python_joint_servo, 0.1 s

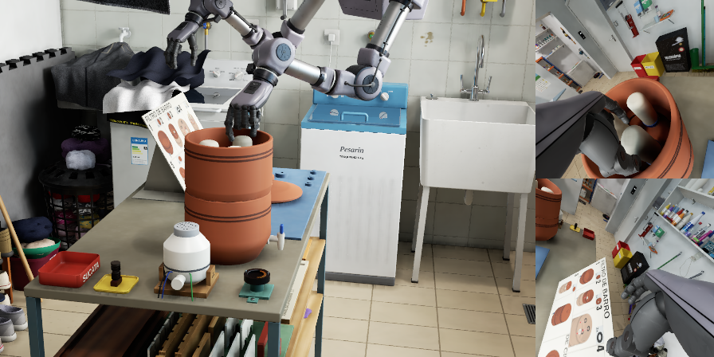R joints 17 27 112 37 -90 -6, 529 -349 386, 0 -1 -100, 94 34 0, 67, tips 15 6 124, 24 88 126, 5 88 125, -11 40 66, -27 37 59. L joints 23 4 88 -10 -78 23, 598 336 307, 0 -1 -100, -92 -40 1, 35, tips 15 -12 124, 23 -80 126, 5 -44 73, -11 -40 65, -27 -38 59. Torso joints 743. Base. Camera 1310 2031 754, -40 -87 -29, -91 41 2
right.servo_j([0.301, 0.466, 1.961, 0.644, -1.573, -0.112])
right.gripper.move(0.067)
right.move_thumb(0.015, 0.006, 0.124)
right.move_index(0.024, 0.088, 0.126)
right.move_middle(0.005, 0.088, 0.125)
right.move_ring(-0.011, 0.040, 0.066)
right.move_little(-0.027, 0.037, 0.059)
left.servo_j([0.410, 0.070, 1.541, -0.170, -1.358, 0.395])
left.gripper.move(0.035)
left.move_thumb(0.015, -0.012, 0.124)
left.move_index(0.023, -0.080, 0.126)
left.move_middle(0.005, -0.044, 0.073)
left.move_ring(-0.011, -0.040, 0.065)
left.move_little(-0.027, -0.038, 0.059)
torso.move(0.743)
base.move(0.000, 0.000, 0.000)

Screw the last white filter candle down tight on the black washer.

right.move_middle(0.005, 0.087, 0.125)
right.move_ring(-0.012, 0.040, 0.065)
left.servo_j([0.479, -0.039, 1.377, -0.545, -1.454, 0.883])
left.move_index(0.024, -0.080, 0.126)
left.move_middle(0.005, -0.043, 0.074)
left.move_ring(-0.011, -0.040, 0.066)
